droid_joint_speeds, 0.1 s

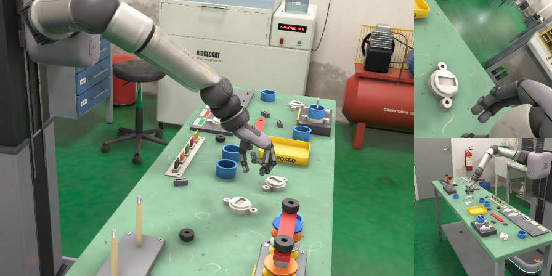R joints 119 50 31 94 -112 -26 62, 573 -265 69, 0 1 -100, 100 -2 0, 23, tips 12 22 105, 20 57 105, 5 57 105, -8 34 55. Torso joints 818. Base. Camera 552 -1277 576, -8 91 -40, 99 12 6

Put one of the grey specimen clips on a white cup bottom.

[-0.15, -0.05, -0.10, -0.74, 0.47, -0.17, 0.02, 0.72, 0.000, 0.000, 0.000, 0.000, 0.000, 0.000, 0.000, 0.000, 0.000, 0.000, 0.000, 0.000, 0.000, 0.000, 0.000, 0.00]
